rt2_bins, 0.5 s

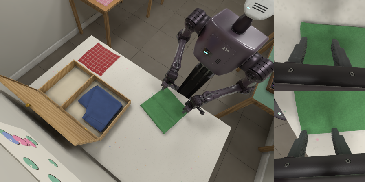R 255 -115 45, 0 0 -100, 100 -3 0, 45. L 266 139 45, 0 0 -100, 100 -3 0, 45. Base. Camera 899 105 1208, -33 -27 -90, -76 65 9

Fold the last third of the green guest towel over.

0 122 128 110 128 128 128 152 122 128 109 128 128 128 151 128 128 128
